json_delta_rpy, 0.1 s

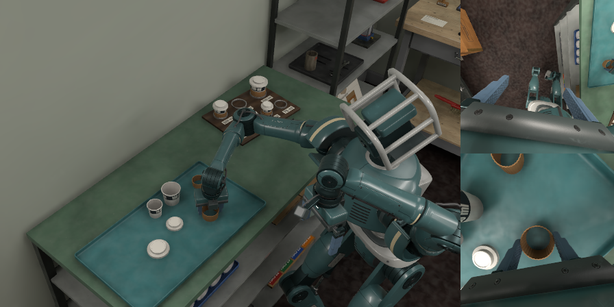R 445 -319 34, -5 -21 -98, -97 25 0, 60. L 377 176 428, 0 0 -100, 0 -100 0, 110. Base. Camera 952 791 1422, -34 -65 -67, -90 44 2

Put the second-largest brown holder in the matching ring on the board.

{"right": {"position": {"x": -0.1, "y": -0.1, "z": 3.3}, "grip": 0.54}}
